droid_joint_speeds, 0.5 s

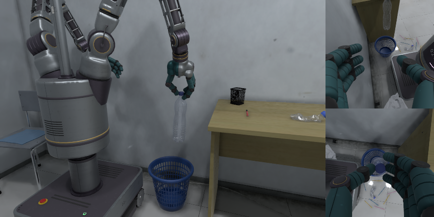R joints 49 5 -25 139 61 30 -49, 301 -551 863, 47 11 -88, 14 -99 -5, 26, tips 0 -27 231, 37 21 234, 0 27 235, -37 21 234. L joints 4 24 -8 131 46 48 -61, 458 25 951, -8 -78 -63, -98 17 -9, 100, tips 0 66 232, 37 -62 235, 0 -62 235, -37 -62 235. Torso joints 17. Camera -897 -863 1106, 91 33 -27, 33 -94 -3

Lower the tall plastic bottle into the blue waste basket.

[0.20, 0.57, 0.34, 0.02, 1.15, -0.12, -1.27, 0.94, 0.000, 0.000, 0.000, 0.000, 0.000, 0.000, 0.000, 0.000, 0.000, 0.000, 0.000, 0.000, 0.00, 0.00, 0.00, 0.00, 0.00, 0.00, 0.00, 0.51, 0.000, 0.000, 0.000, 0.000, 0.000, 0.000, 0.000, 0.000, 0.000, 0.000, 0.000, 0.000, 0.001]
